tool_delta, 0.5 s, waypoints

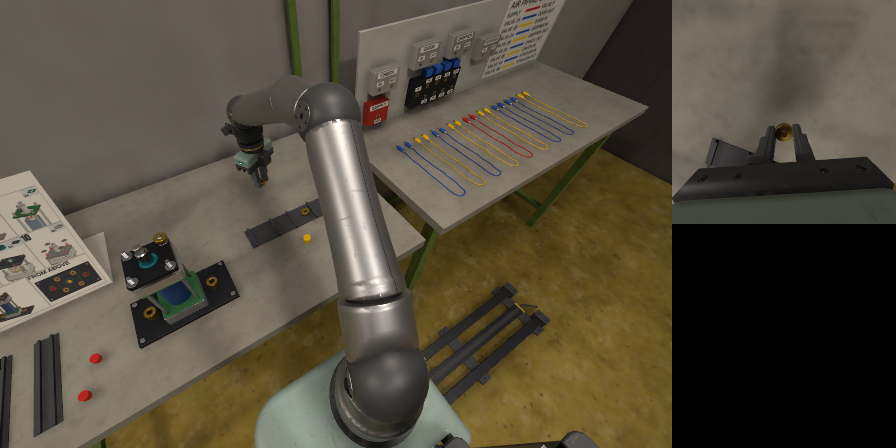R -227 612 660, 0 100 0, 46 0 89, 23. Base. Camera 679, 0 78 63, 100 0 0

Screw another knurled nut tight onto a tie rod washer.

R492432383500500434477 B500500500
